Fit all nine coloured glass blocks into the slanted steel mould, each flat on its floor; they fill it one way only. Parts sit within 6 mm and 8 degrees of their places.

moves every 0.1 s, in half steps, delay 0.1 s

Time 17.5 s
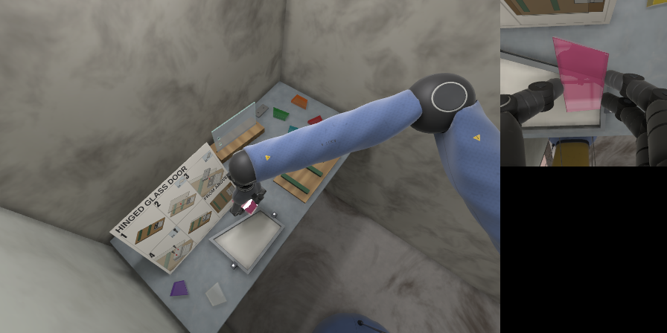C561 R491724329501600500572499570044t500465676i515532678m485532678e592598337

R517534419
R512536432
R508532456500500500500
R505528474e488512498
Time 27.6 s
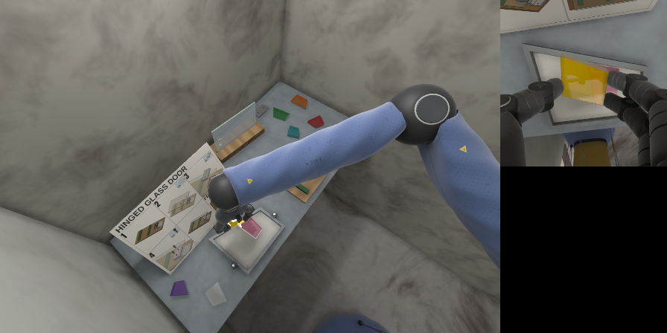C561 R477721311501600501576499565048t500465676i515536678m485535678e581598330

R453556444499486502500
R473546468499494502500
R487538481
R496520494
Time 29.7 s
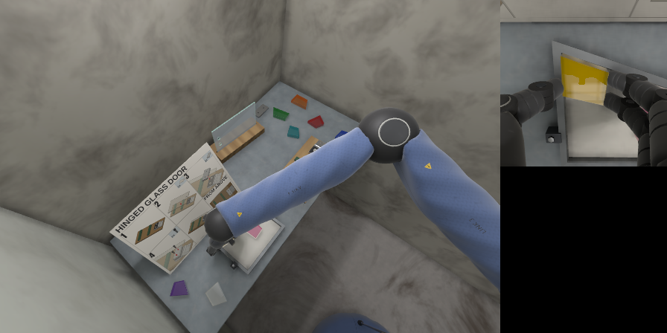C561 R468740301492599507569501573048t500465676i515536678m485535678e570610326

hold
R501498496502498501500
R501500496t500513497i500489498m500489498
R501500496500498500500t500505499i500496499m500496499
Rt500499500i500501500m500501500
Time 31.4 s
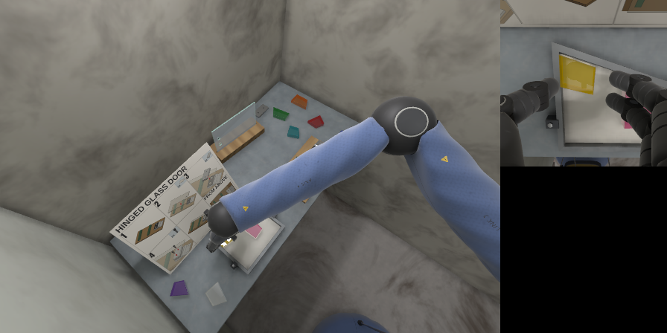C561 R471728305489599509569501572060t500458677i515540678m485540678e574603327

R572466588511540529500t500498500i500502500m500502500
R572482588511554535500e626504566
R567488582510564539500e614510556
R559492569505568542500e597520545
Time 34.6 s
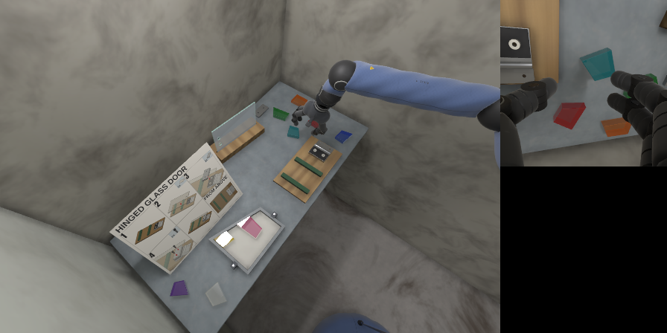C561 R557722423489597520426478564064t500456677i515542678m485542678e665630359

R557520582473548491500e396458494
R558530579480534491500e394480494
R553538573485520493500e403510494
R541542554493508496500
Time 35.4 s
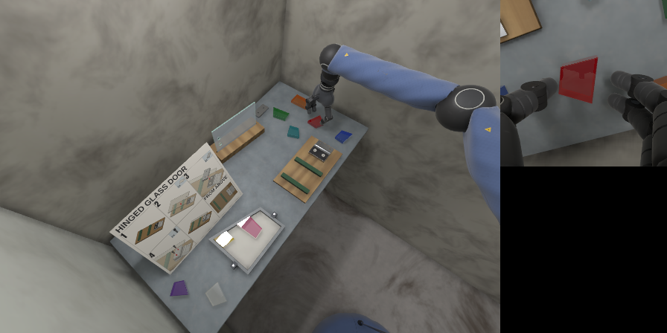C561 R574735447499600500452500588064t500456677i515542678m485542678e636627358

hold
R502502494t500501500i500499500m500499500
R508508490501502498500t500503500i500498500m500498500
R516514484t500507499i500495499m500495499
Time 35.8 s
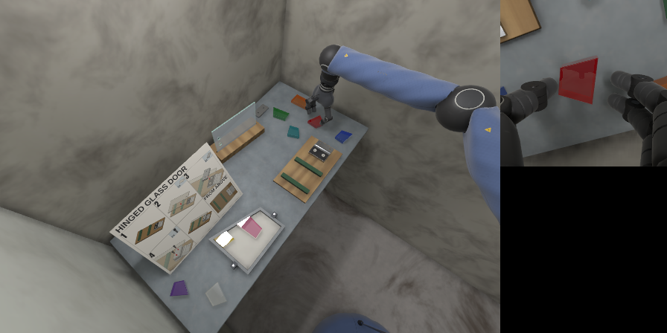C561 R574735446500600500453500588063t500456677i515542678m485542678e636627358

R513522487t500503500i500498500m500498500
R506526494t500499500
R499524496
R499516497i500501500
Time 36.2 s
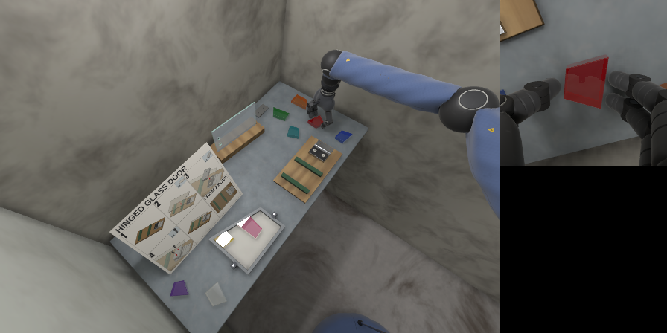C561 R576740445501600500453500588058t500459676i515540678m485540678e639629359

R501506498
hold
Rt500504500i500496500m500496500
Rt500510500i500490500m500495500
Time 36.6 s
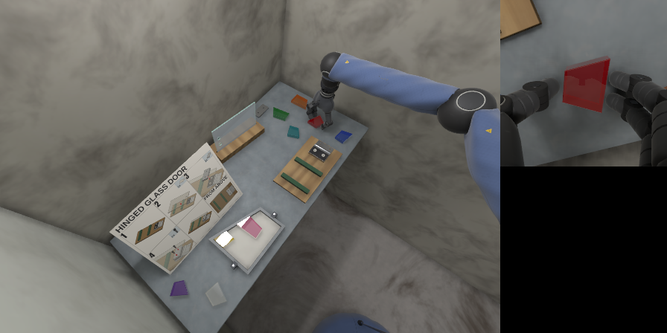C561 R576742445500600500453500588059t500458676i515540678m485540678e639630359

Rt500505500i500495500m500495500
Rt500505500i500500501m500495500
Rt500501500i500499500m500499500
Rt500507499i500494499m500496499
Rt500514496i500489497m500490497
Rt500519494i500485496m500486496
Rm500487497
R499494496m500486497
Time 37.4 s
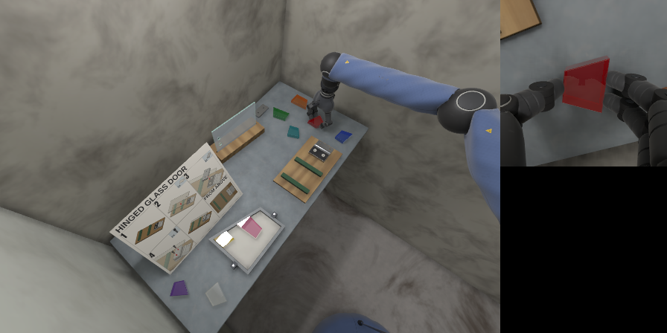C561 R576742445500600500453500588046t500466676i515534678m485534678e639630359

R497474490
R491452482
R471434454500496500500e515454494
R452432423500492500500
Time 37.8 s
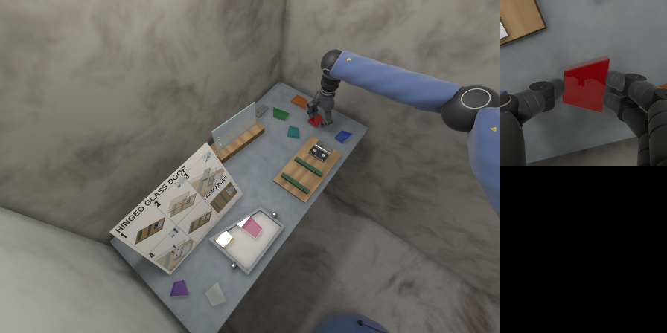C561 R575737444500600501453500588046t500466676i515534678m485534678e641628359

R437440400500484500500
R432458390498476499500
R425470386498466499500e494468494
R423478383498458499500
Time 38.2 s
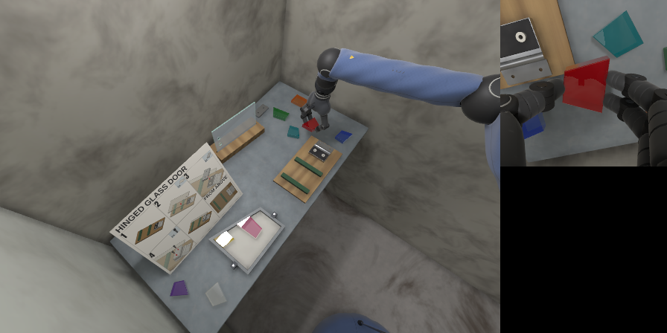C561 R563725425500600501444499583045t500466676i515534678m485534678e647618358

R425482384498452499500
R427488386498446499500e473480493
R426490388498444499500e465478492
R427492386498446499500e456480492
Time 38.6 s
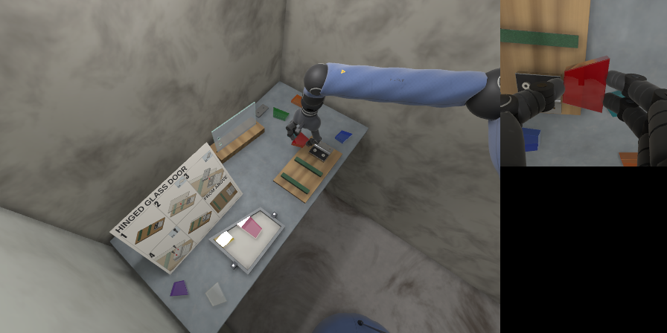C561 R547721401500600502419499558045t500466676i515534678m485534678e644612356

R425494384497446501500e453482490
R427498386497446501500e449484489
R425498384497444501500e441482486
R427498386498446499500
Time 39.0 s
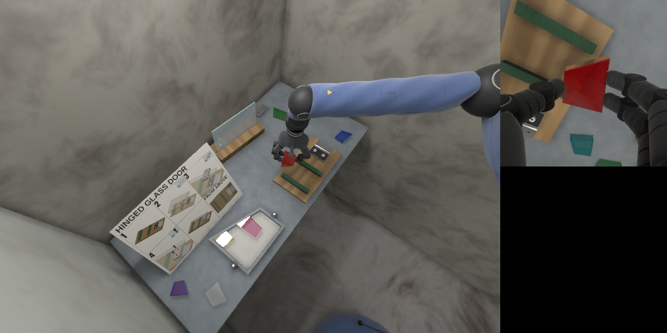C561 R532720377500600501402500521045t500466676i515534678m485534678e635608354

R425500384498446499500
R427502386498446499500e429488480
R428502387499446502500e428482476
R428502387499446502500e425484472
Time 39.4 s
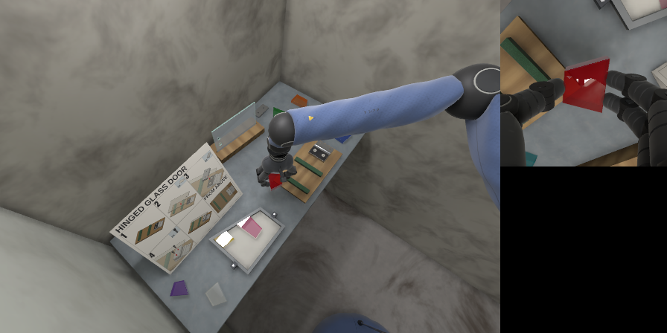C561 R514721350501600501403501476045t500466676i515534678m485534678e616603348

R427504385498446499500e417492470
R427506386498448499500e415492465
R427508386499454502500e414492460
R425510384499460502500e413496458
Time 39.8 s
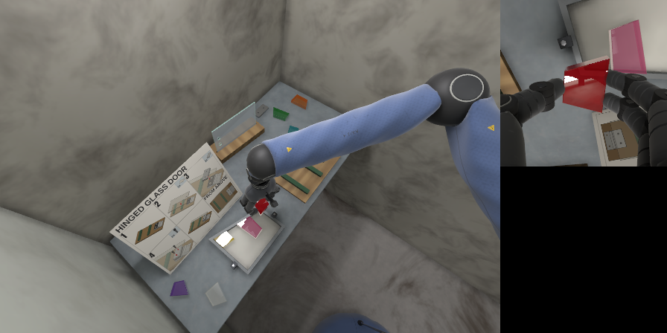C561 R501722329501600500417501444045t500466676i515534678m485534678e602601343

R425514384499468502500e409506457
R427522386499476502500e409512452
R437530400500486500500e418518455
R448534417e430528464
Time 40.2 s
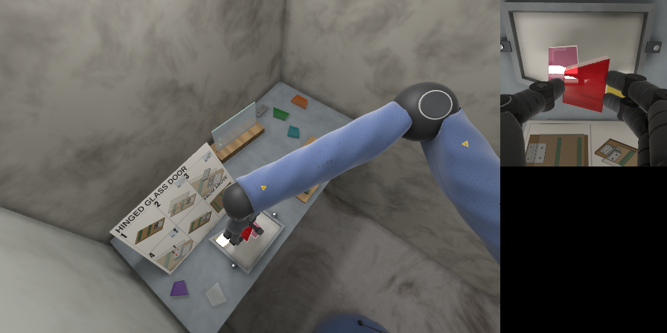C561 R485725305501600501433501426045t500466676i515534678m485534678e583601332

R465534446499498502500e455526478
R483534469
R494520487
hold
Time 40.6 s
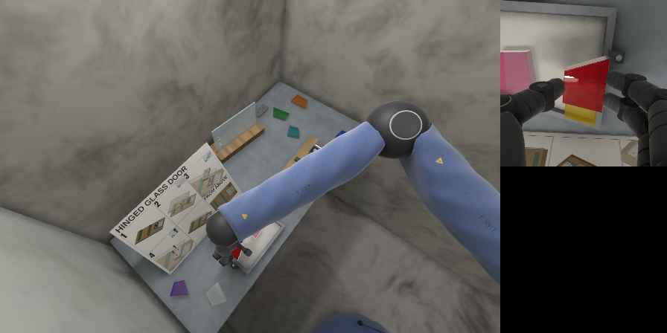C561 R477733292501600500436501423045t500466676i515534678m485534678e572606326

R501500498
hold
R501500498
R499502504
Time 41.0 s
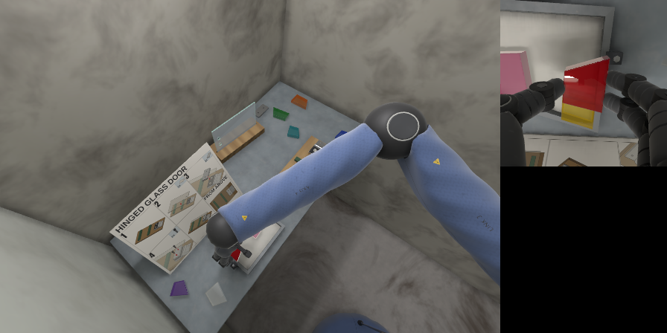C561 R477733292500600500436500423045t500466676i515534678m485534678e572607326

R499504510
R499504508
R500504500
hold
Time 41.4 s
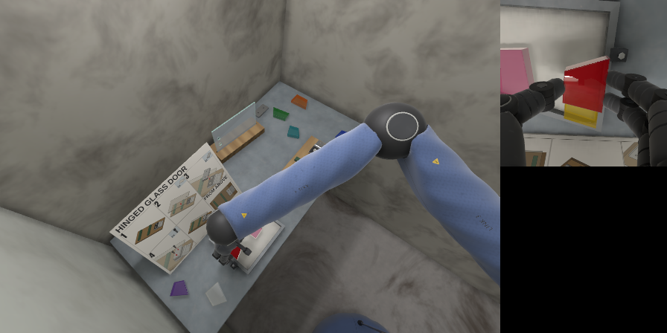C561 R477734293500600500436500423045t500466676i515534678m485534678e572607327

hold
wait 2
R499502497501498498500
R499506497
R499510497
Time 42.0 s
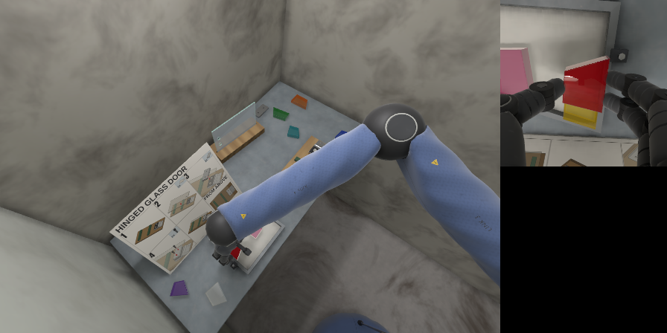C561 R477735293501600500436501423045t500466676i515534678m485534678e571607327

R501510498
R500510500
R497508501
R497508501499500502500
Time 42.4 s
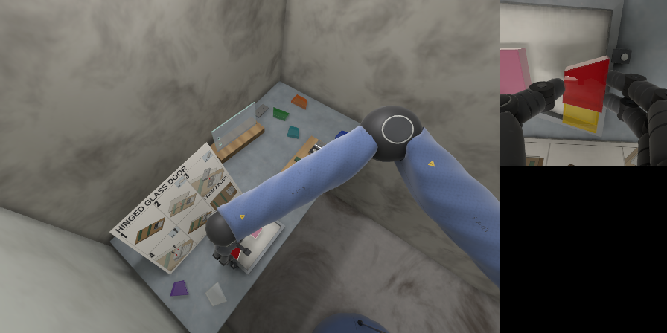C561 R477737294501600500436501423045t500466676i515534678m485534678e571609326

R500510500496500507500
R504512501492500510500
R504512501492500510500
R502510501493500508500
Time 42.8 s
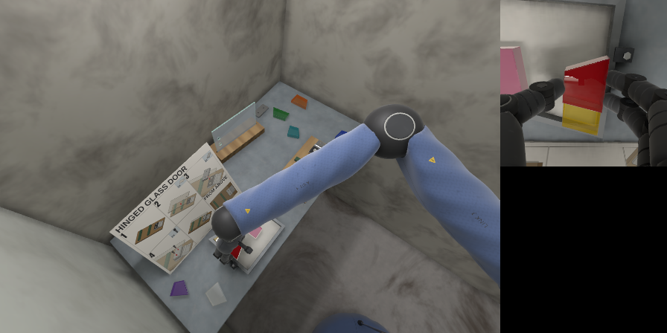C561 R476739294496600497436495423045t500466676i515534678m485534678e574612330

hold
hold
Rt500516495i500487497m500487497
Rt500507498i500494499m500494499
Rt500499500i500501500m500501500
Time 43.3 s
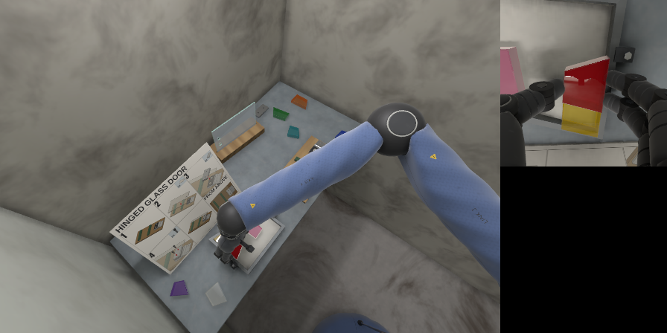C561 R476740294494600494437491423046t500466676i515534678m485534678e577614333

Rt500498500i500502500m500502500
Rt500498500i500503500m500503500
Rt500497500i500504500m500504500
Rm500503500
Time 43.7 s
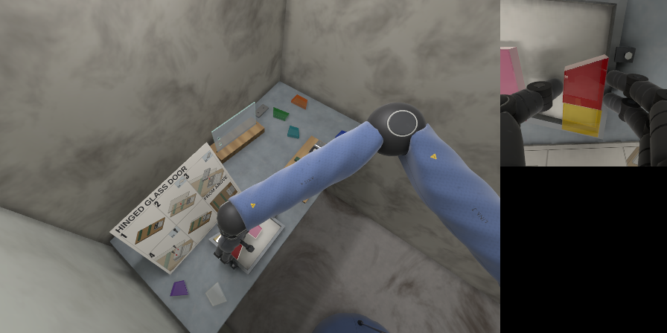C561 R476740294494600494437491423051t500463676i515537678m485537678e578614333

Rt500497500i500502500m500501500
hold
Rt500498500
hold
Rm500501500
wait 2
R501484498
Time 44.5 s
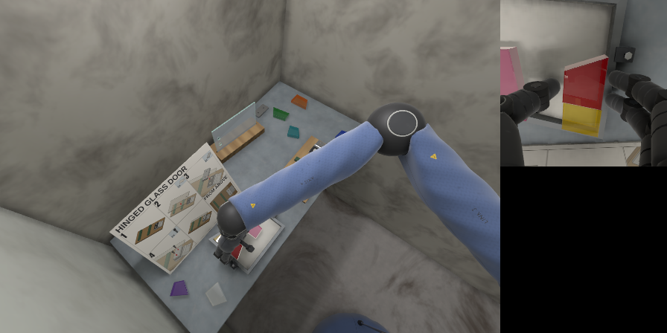C561 R476740294494600494437491423057t500459676i515539678m485539678e577614333

R503460499e511474499
R517436512501500503500e533454507
R537424534502498507500t500498500i500502500m500501500
R563432557508494513500
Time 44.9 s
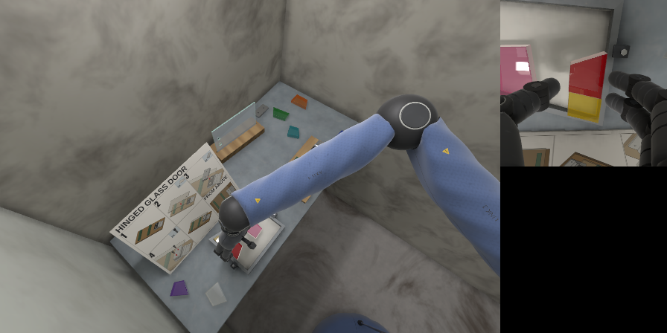C561 R479730297492600495437491423058t500459676i515539678m485540678e581608334

R581456574514490522500m500501500e629470554
R589474579522486529500e646480556
R589482581530484531500e653490552
R588488578538480532500e647500541
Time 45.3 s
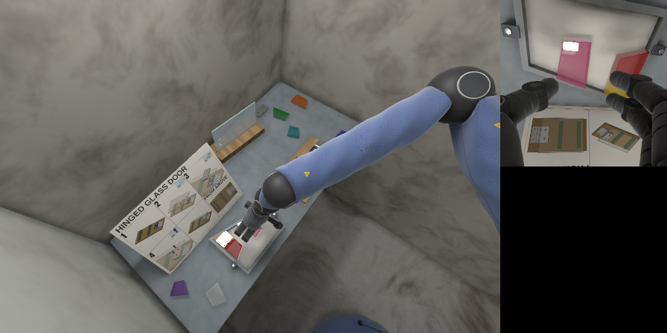C561 R495721313475597505445490417060t500458676i515541678m485540678e608601345

R591492581545474530500e648510535
R591494579549472523500e640518528
R589498581550474515500e626526521
R590498583549476504500e616524514
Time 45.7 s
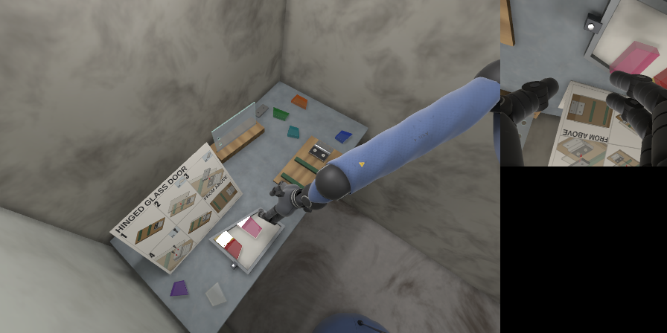C561 R513719332453584528463510408061t500458676i515541678m485540678e639602353

R589500585545476492500e601520507
R591500588540476482500e601538507
R591500588536478476500e602570509
R594502591531480470500e598562504
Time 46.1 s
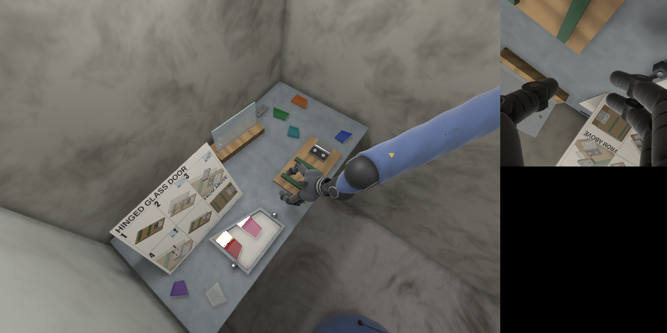C561 R532718351452576543482540410061t500458676i515541678m485540678e663608355

R592502590528480467500e586538495
R588498589522478465500e578538493
R588500589513476460500
R588502589502476456500
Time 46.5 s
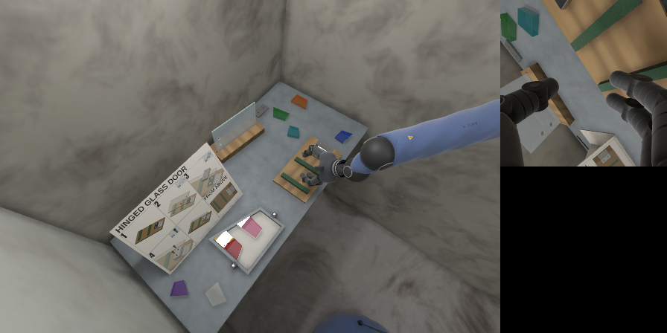C561 R552718371462578550509557418061t500458676i515541678m485540678e684620355

R584502588492474455500
R584502590483472456500e522494493
R585504592476470460500e504484495
R584508590470472464500
